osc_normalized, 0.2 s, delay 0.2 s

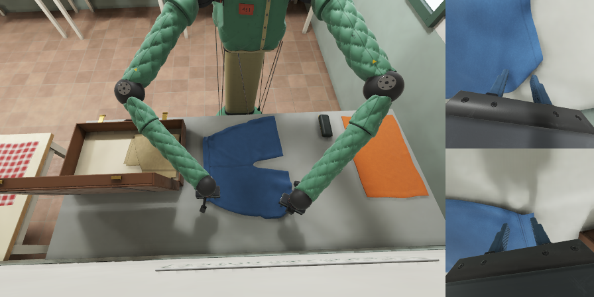R 858 -238 842, 0 0 -100, 1 -100 0, 45. L 918 146 838, -1 0 -100, 49 87 0, 46. Base. Camera 1096 -155 1894, -44 -1 -90, 2 100 -2

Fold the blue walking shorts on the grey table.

[0.006, 0.003, -0.029, 0.000, 0.000, 0.000, 0.19, 0.002, -0.005, -0.017, 0.000, 0.000, 0.000, 0.17, 0.000, 0.000, 0.000]
